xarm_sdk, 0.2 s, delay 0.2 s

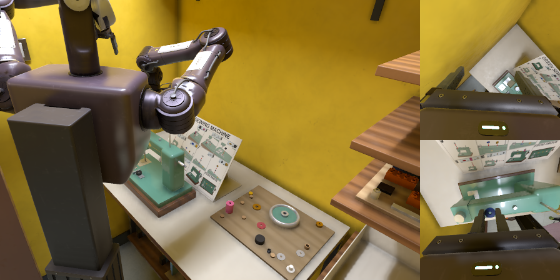R 450 -48 299, -1 0 -100, -71 -70 0, 22. L 601 215 554, 39 -1 -92, -1 -100 1, 110. Base. Camera -601 -372 822, 87 7 -48, 11 -99 6
right.set_servo_cartesian([450.0, -47.7, 298.8, 179.8, 0.3, -45.3])
right.set_gripper_position(172)
left.set_servo_cartesian([601.1, 215.4, 553.8, 179.6, -22.8, -0.2])
left.set_gripper_position(850)
base.move(0.0, 0.0, 0.0)

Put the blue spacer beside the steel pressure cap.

right.set_servo_cartesian([445.3, -27.8, 302.0, 179.7, 0.3, -40.8])
right.set_gripper_position(1)
left.set_servo_cartesian([601.4, 215.3, 553.3, 179.6, -22.8, -0.1])
base.move(-0.1, -0.1, 0.0)
